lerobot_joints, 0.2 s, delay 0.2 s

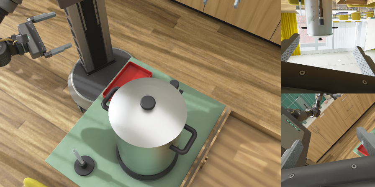R joints 24 56 13 128 -65 48 -79, 368 -250 388, -3 99 -14, 91 -3 -41, 110. L joints 18 61 11 115 -60 19 -124, 514 348 325, 55 -79 -27, 83 50 23, 110. Torso joints 730. Camera 1088 -364 1108, -43 26 -86, 53 85 -2
{"right_j1.pos": 24.4, "right_j2.pos": 56.0, "right_j3.pos": 13.3, "right_j4.pos": 127.5, "right_j5.pos": -65.4, "right_j6.pos": 47.7, "right_j7.pos": -79.2, "right_grip.pos": 100, "left_j1.pos": 17.8, "left_j2.pos": 61.2, "left_j3.pos": 10.9, "left_j4.pos": 114.7, "left_j5.pos": -60.5, "left_j6.pos": 18.7, "left_j7.pos": -124.0, "left_grip.pos": 100, "t1.pos": 730.0}

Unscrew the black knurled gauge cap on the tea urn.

{"right_j1.pos": 24.5, "right_j2.pos": 56.0, "right_j3.pos": 12.8, "right_j4.pos": 126.8, "right_j5.pos": -65.6, "right_j6.pos": 47.8, "right_j7.pos": -79.9, "right_grip.pos": 100, "left_j1.pos": 18.6, "left_j2.pos": 61.1, "left_j3.pos": 10.0, "left_j4.pos": 114.4, "left_j5.pos": -60.6, "left_j6.pos": 18.4, "left_j7.pos": -124.0, "left_grip.pos": 100, "t1.pos": 730.0}
